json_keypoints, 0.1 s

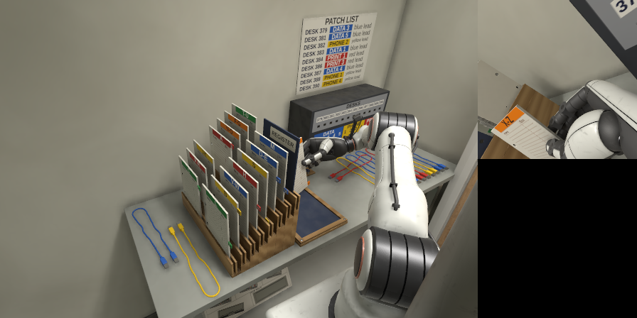R 593 -229 138, -34 93 -16, 93 30 -21, 0, tips 21 56 176, 34 76 178, 10 77 177, -14 57 88, -30 56 79. Base. Camera -100 373 705, 76 -37 -53, -44 -90 -1
{"arm": {"points": [633.4, -339.9, 157.8, 583.6, -231.7, 140.3, 602.2, -225.6, 136.1], "thumb": [21.4, 56.2, 175.7], "index": [33.9, 76.4, 178.0], "middle": [9.5, 76.6, 177.0], "ring": [-13.6, 57.1, 88.3], "little": [-29.8, 56.5, 79.3]}, "base": [0.0, 0.0, 0.000]}

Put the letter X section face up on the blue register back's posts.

{"arm": {"points": [617.0, -348.5, 157.1, 570.0, -238.5, 143.1, 587.5, -233.9, 134.7], "thumb": [24.3, 82.6, 165.0], "index": [30.4, 61.4, 172.2], "middle": [7.8, 63.2, 170.7], "ring": [-13.6, 57.6, 84.3], "little": [-29.2, 57.5, 76.4]}}
